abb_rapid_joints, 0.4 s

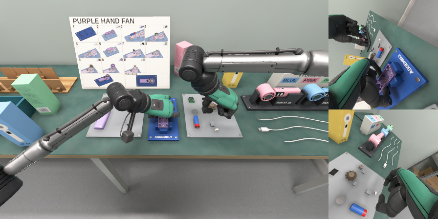R joints 106 33 -104 105 79 -115 159, 465 -173 84, 0 -3 -100, 0 -100 3, 13, tips 17 27 107, 17 67 108, 6 43 74, -10 40 66, -22 39 59. L joints 47 34 -51 110 55 -59 -45, 502 2 21, 46 -4 -88, 2 100 -3, 23, tips 17 -20 107, 17 -71 108, 6 -45 62, -10 -43 56, -22 -42 51. Torso joints 211. Base. Head 0 39. Camera 156 0 451, 66 0 -75, 0 -100 0
T_ROB_R: MoveAbsJ [105.5,33.2,-104.0,104.9,79.1,-114.9,159.1], vmax, fine, tool0;
T_ROB_R: g_MoveTo 13.1;
T_ROB_R: Set_thumb [17.3,27.1,106.6];
T_ROB_R: Set_index [17.5,66.8,107.7];
T_ROB_R: Set_middle [6.1,43.5,74.4];
T_ROB_R: Set_ring [-9.7,39.7,66.1];
T_ROB_R: Set_little [-21.6,39.0,59.0];
T_ROB_L: MoveAbsJ [46.8,34.4,-50.9,110.4,55.3,-58.5,-44.9], vmax, fine, tool0;
T_ROB_L: g_MoveTo 23.1;
T_ROB_L: Set_thumb [17.5,-20.2,106.9];
T_ROB_L: Set_index [16.9,-71.2,108.2];
T_ROB_L: Set_middle [6.5,-45.4,62.5];
T_ROB_L: Set_ring [-9.9,-43.2,55.7];
T_ROB_L: Set_little [-21.8,-41.8,50.9];
Set_torso [211.1];
Set_base [0.0,0.0,0.0];
Set_head [0.0,39.0];

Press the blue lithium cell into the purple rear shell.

T_ROB_R: g_MoveTo 13.3;
T_ROB_R: Set_thumb [17.3,27.0,106.6];
T_ROB_R: Set_index [17.5,67.2,107.4];
T_ROB_R: Set_middle [6.0,43.6,74.8];
T_ROB_R: Set_ring [-9.8,39.6,66.1];
T_ROB_R: Set_little [-21.4,38.9,58.6];
T_ROB_L: g_MoveTo 26.6;
T_ROB_L: Set_thumb [16.2,-18.3,106.9];
T_ROB_L: Set_index [15.7,-75.3,108.2];
T_ROB_L: Set_middle [6.5,-44.4,68.5];
T_ROB_L: Set_ring [-9.9,-41.2,61.7];
T_ROB_L: Set_little [-20.8,-39.8,55.9];
Set_base [0.0,-0.1,0.0];
